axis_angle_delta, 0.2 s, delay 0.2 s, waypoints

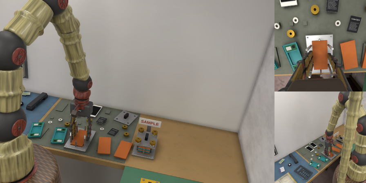R 438 35 32, 0 -1 -100, 37 -93 1, 56. Base. Camera -430 -691 883, 78 41 -47, 52 -85 12

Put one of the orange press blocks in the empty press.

position: 0.0 0.0 0.0; rotation: 0.22 -0.27 -0.94 0.5; gripper: 6.2
base: 0.0 0.0 0.0
